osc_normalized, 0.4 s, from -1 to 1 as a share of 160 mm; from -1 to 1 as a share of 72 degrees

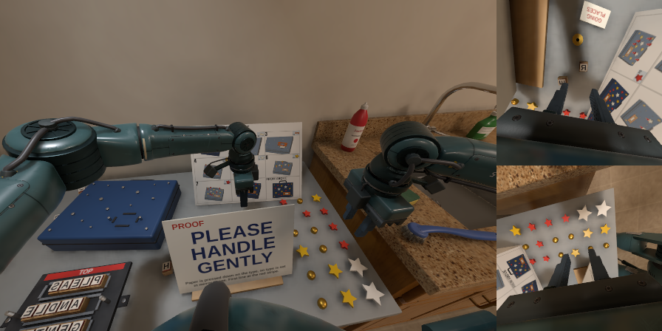R 302 -291 194, 0 0 -100, -100 1 0, 35. L 476 -54 132, 0 0 -100, 100 0 0, 42. Base. Camera 114 -14 548, 77 -12 -62, -16 -99 0

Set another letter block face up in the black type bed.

[0.000, 0.000, 0.000, 0.000, 0.000, 0.000, 0.37, -0.222, -0.188, -0.368, -0.002, 0.006, 0.199, 0.24, 0.000, 0.000, 0.000]
